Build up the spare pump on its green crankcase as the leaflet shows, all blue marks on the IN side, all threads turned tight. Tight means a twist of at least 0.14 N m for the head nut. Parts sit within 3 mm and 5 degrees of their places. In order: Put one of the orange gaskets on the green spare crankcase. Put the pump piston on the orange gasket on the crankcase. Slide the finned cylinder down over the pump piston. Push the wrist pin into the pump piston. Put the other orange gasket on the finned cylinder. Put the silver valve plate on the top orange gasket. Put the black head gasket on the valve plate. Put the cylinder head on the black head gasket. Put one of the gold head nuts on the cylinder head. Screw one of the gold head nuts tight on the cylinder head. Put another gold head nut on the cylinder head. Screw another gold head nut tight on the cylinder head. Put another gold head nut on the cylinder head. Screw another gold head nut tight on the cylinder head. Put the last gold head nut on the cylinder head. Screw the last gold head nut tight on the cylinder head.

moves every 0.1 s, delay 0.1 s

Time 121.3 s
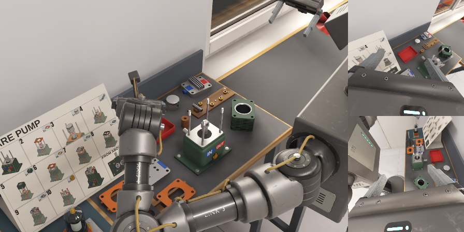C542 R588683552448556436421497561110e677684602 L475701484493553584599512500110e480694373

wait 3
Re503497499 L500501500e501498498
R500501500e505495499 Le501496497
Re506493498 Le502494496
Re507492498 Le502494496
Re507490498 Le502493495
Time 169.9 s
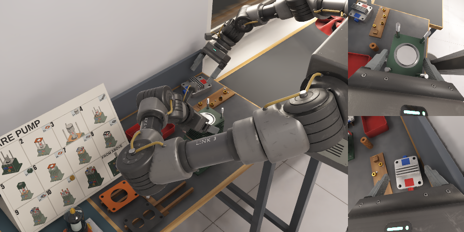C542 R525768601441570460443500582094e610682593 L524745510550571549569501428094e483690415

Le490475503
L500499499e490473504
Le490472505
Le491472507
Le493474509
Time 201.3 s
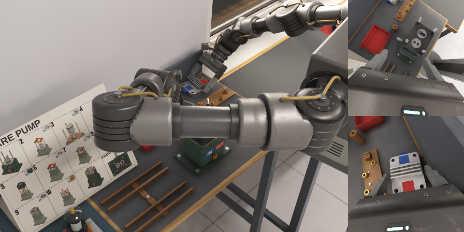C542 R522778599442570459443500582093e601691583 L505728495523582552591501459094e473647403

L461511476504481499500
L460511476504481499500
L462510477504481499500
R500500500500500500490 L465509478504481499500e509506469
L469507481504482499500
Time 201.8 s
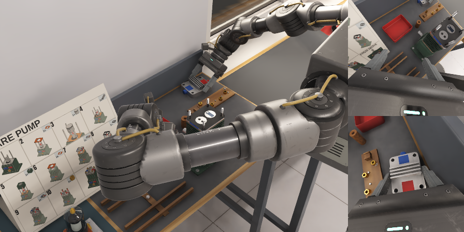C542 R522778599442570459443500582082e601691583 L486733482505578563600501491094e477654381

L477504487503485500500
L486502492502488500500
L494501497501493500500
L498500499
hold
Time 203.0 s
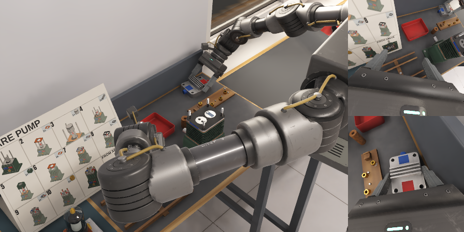C542 R522778599442570459443500582082e601691583 L475735475490575566599500515094e480655373

R500490496
R500480490
R500466479500499500500
R501459468
R500455462499497500500
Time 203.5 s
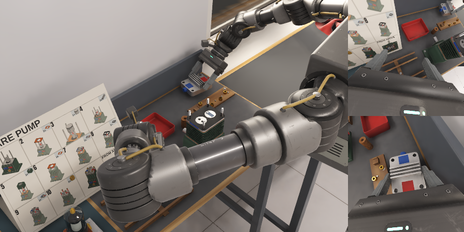C542 R522769594442571460443500582082e608685591 L475735476490575566599500515094e480655373

R499456459499497500500
R498457458499497500500
R498458458499497500500
R497458458499497501500
R498460457499497501500
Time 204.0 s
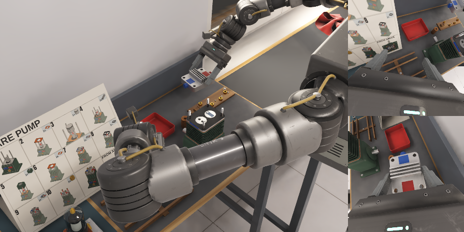C542 R522750575444571457440501580082e618672599 L475735476490575566599500515094e480655373

R498461455499497500500e497482503
R499463454499497500500e494482502
R498465452500497501500e490485500
R500470451500497500500e488489498
R500471449499497501500e484491496
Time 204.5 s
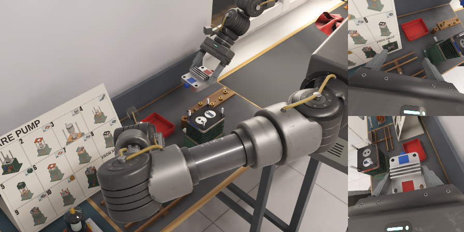C542 R522730550446571455436500577082e617664601 L475735475490575566599500515094e480655373

R502475448499497501500e482490495
R503481445499497501500e478495492
R504486444500497500500
R505494444500497500500
R506500449500497501500
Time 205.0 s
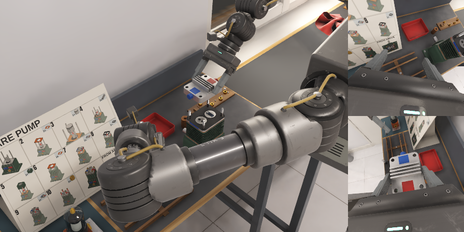C542 R523721523448571452432500574082e607660598 L475735476490575566599500515094e480655373

R505507463
R503511480
R502509493
hold
hold
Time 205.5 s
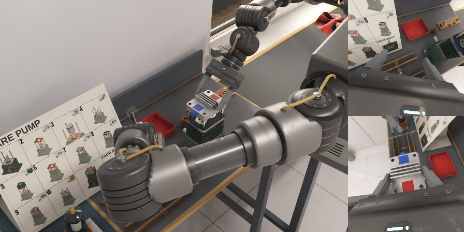C542 R525724510449570451431500572082e599665593 L475735475490575566599500515094e480655373

hold
hold
R500500500
R501503500
R501505500
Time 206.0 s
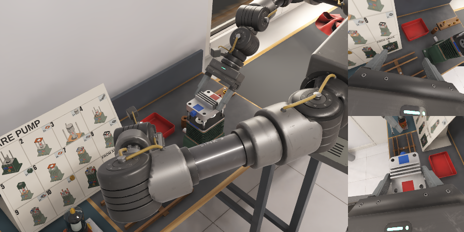C542 R525725510449570451431500572082e599665593 L475735475490575566599500515094e480655373

R501505500
R500504500
R501504500
R501505500
R501505500
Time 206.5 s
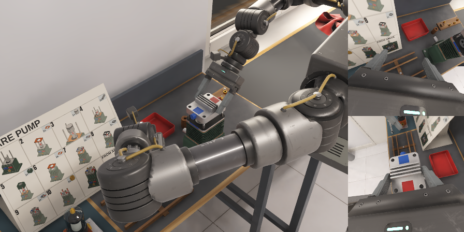C542 R525728510449570451431500572082e600667592 L475735475490575566599500515094e480655373

R501505500
R500505500
R500505500
R500504500
R501504500
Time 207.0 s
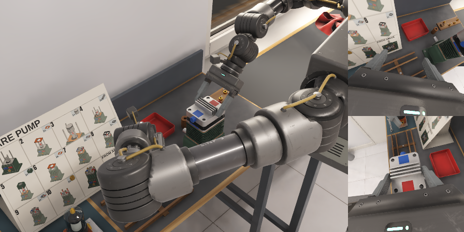C542 R525731510449570451431500572082e600670592 L475735475490575566599500515094e480655373

R501505500
R501505500
R501505500
R500503500
R500501500
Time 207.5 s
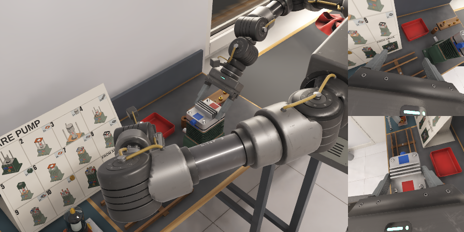C542 R525734510449570451431500572082e600672591 L475735475490575566599500515094e480655373

hold
hold
R500500500500500500512
hold
hold
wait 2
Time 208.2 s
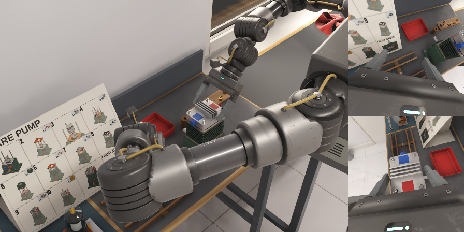C542 R525734510449570451431500572094e600672591 L475735475490575566599500515094e480655373

R501500500
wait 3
R503487503
R507476508500500499494e505478509
R512476525503498496500e510467513
R516489541507496492475e512464513
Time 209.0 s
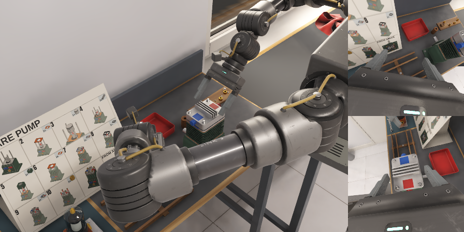C542 R527728512449571451431500572091e601669593 L475735475490575566599500515094e480655373

R516508551511496488500
R514526551513495487477
R511538549513495486500
R509543546513495487480
R508546544514495488500
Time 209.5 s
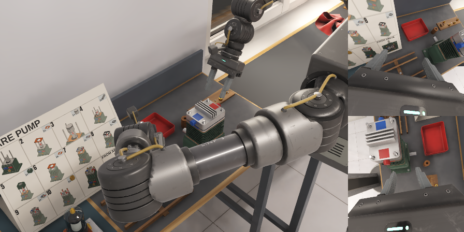C542 R533737537469588463425501566044e604657596 L475735475490575566599500515094e480655373

R507546544514495488486
R506546545515495488500
R504545544515495489500
R503544545515495489500
R502540542515496490500
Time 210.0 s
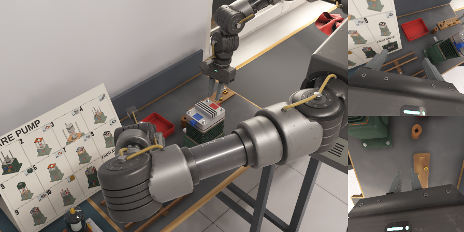C542 R536761560490598484420501559022e594661590 L475735475490575566599500515094e480655373

R502533531512497492500
R501524518509497495500
R500512508
hold
hold
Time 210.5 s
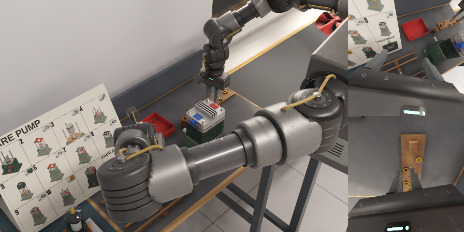C542 R536773571500600499417501556022e584667581 L475735475490575566599500515094e480655373

R500500500
hold
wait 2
R500506500500500500496
R501513500
R501515500
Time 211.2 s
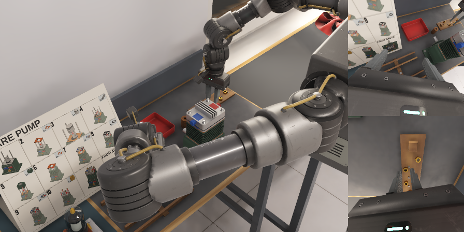C542 R536774571500600500417500556022e584668581 L475735475490575566599500515094e480655373

R500511500
R500506500
hold
hold
R500500500500500500491
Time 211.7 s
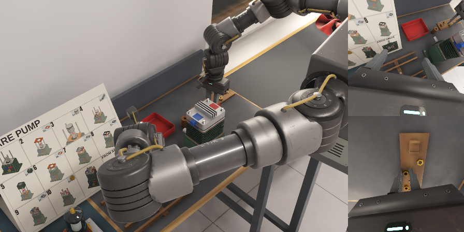C542 R536779571500600500417500556018e584671579 L475735475490575566599500515094e480655373

hold
hold
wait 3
R500490499500496500500
R499478496500491500500
R495465486500480500500
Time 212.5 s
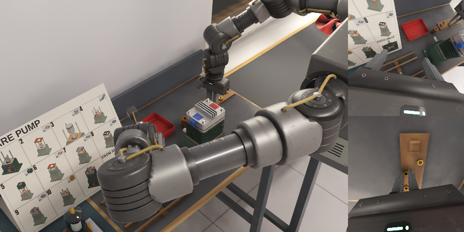C542 R536778571500600499416500554012e584670579 L475735475490575566599500515094e480655373

R492459475500471500500
R490455469500467500500
R490454467499468499500
R491454466499470499500e485459488
R492454466499472499500
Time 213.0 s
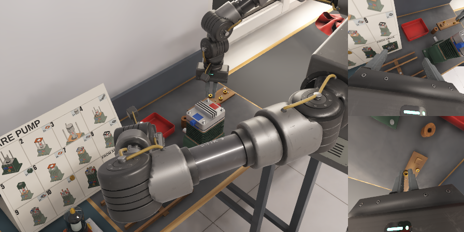C542 R533760561500600500401500516012e579653579 L475735475490575566599500515094e480655373

R493455465500473500500
R493457464500474500500
R494458461500474500500
R494462458500476500500
R495469454500479500500
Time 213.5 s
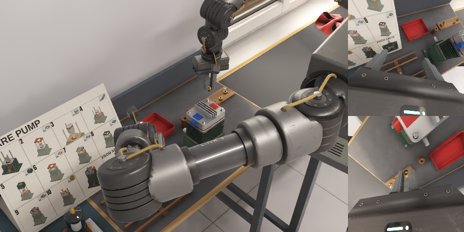C542 R529735541500600500407500463012e573634570 L475735475490575566599500515094e480655373

R495477454500482500500
R497493466500489500500
R498506481
R499509494
hold
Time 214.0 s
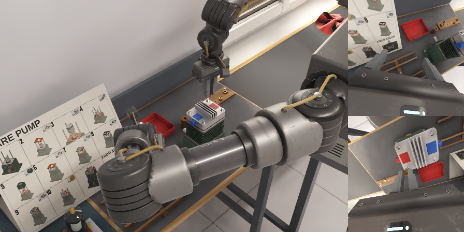C542 R527727523500600500419500441012e567628559 L475735475490575566599500515094e480655373

R501501501
hold
hold
hold
hold
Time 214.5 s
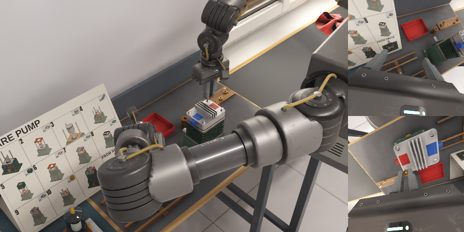C542 R528728522500600500419500442012e567628559 L475735475490575566599500515094e480655373

hold
hold
R499501500
hold
R499503500
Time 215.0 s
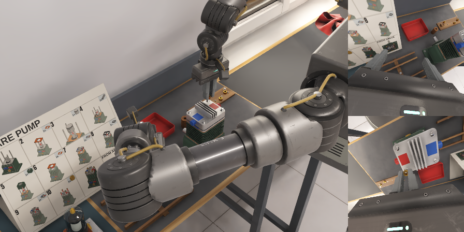C542 R527728523500600500419500442012e567629559 L475735475490575566599500515094e480655373

R500504500
R501504500
R501504500
R500503500
R500502500
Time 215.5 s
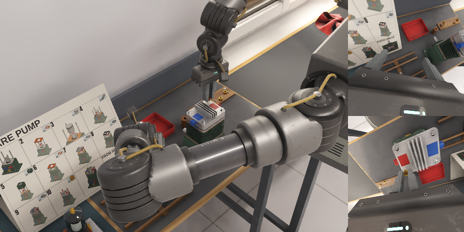C542 R527730523500600500419500442012e566630559 L475735475490575566599500515094e480655373

R500501500
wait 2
R500501500500523500500
R500501500500547500500
R500501500500560500500
R500501500500560500500
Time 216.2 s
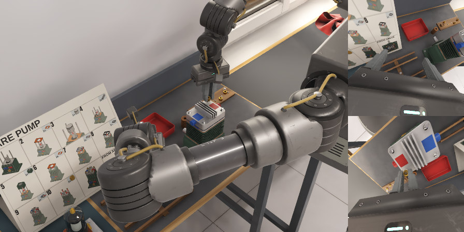C542 R527730523500600500405500468012e566632560 L475735475490575566599500515094e480655373

R500501500500560500500
R500501500500560501500e501507503
R500501500500560501500e500502500
R500501500500560500500e500497499
R500501500500561500500e500500500
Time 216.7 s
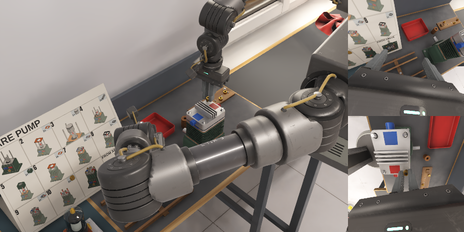C542 R527731523500600500424500565012e567637562 L475735475490575566599500515094e480655373

R500501500500560500500e500501500
R500501500500561500500e500499500
R500501500500560500500
R500501500500560500500e500500500
R500501500500560500500
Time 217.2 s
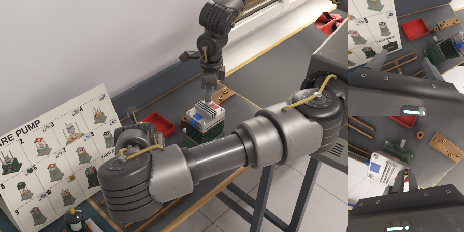C542 R527731523500600500520500598012e567637562 L475735475490575566599500515094e480655373

R500501500500560500500e499497498
R500501500500560500500
R500501500500561500500e500499500
R500501500500560500500e500501500
R500501500500560500500e500501500
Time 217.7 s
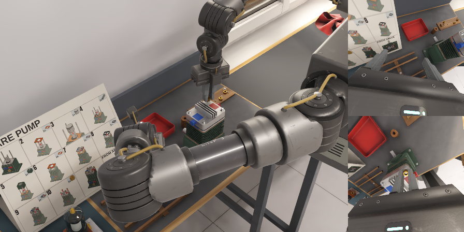C542 R527731523500600500595500532012e567637562 L475735475490575566599500515094e480655373

R500501500500559500500e500500500
R500501500500560500500e500500500
R500501500500560500500e500499500
R500501500500561500500
R500501500500561500500e500500500
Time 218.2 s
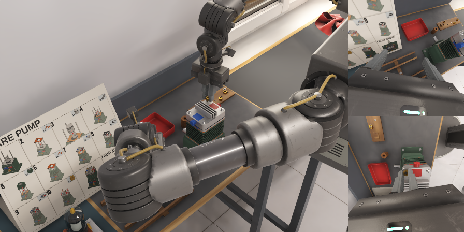C542 R527731523500600500575500434012e567637562 L475735475490575566599500515094e480655373

R500501500500560500500e500500500
R500501500500556500500
R500501500500537500500
hold
hold
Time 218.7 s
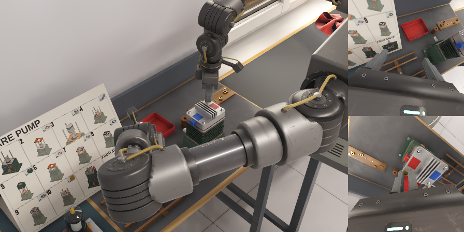C542 R527731523500600500491500400012e567639562 L475735475490575566599500515094e480655373

hold
R500501500500500500510
R500501500499500500507
hold
hold
hold
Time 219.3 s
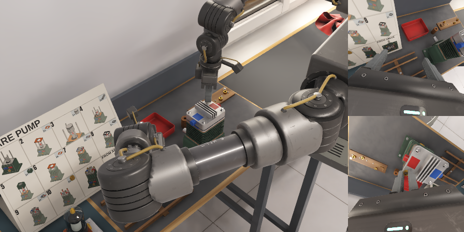C542 R527731523500600500489500401012e567639562 L475735475490575566599500515094e480655373

hold
R500500500500487500500
R500499500500465500500e499491497
R500499500500447501500
R500500500500441501500e499485495
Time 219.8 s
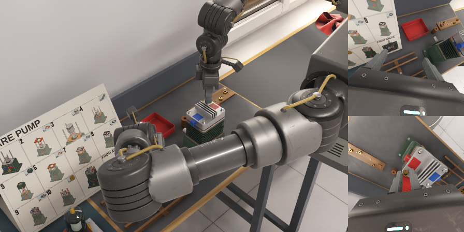C542 R527731523500600500509500400019e567638562 L475735475490575566599500515094e480655373

R500500500500440500500
R500500500500440500500
R500500500500440500500e498486492
R501500500500440500500
R501499500500440500500
